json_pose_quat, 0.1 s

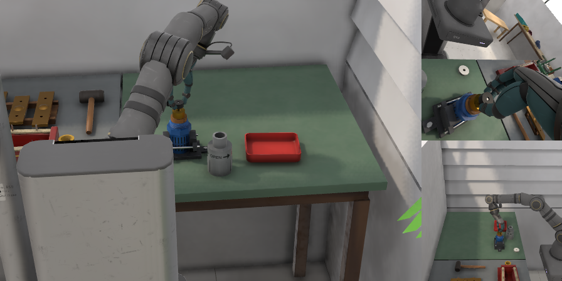R 460 -133 139, 0 0 -100, -50 86 0, 17, tips 12 23 104, 20 53 105, 5 52 106. Base. Camera -970 -88 935, 84 -7 -53, -9 -100 -1
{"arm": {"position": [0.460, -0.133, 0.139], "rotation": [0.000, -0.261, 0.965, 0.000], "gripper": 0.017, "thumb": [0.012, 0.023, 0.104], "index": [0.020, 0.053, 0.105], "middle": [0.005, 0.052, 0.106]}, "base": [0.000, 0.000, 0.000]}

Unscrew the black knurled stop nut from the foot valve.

{"arm": {"position": [0.460, -0.134, 0.139], "rotation": [0.001, -0.241, 0.970, 0.000], "gripper": 0.018, "thumb": [0.012, 0.022, 0.104], "index": [0.020, 0.054, 0.105], "middle": [0.005, 0.053, 0.106]}}
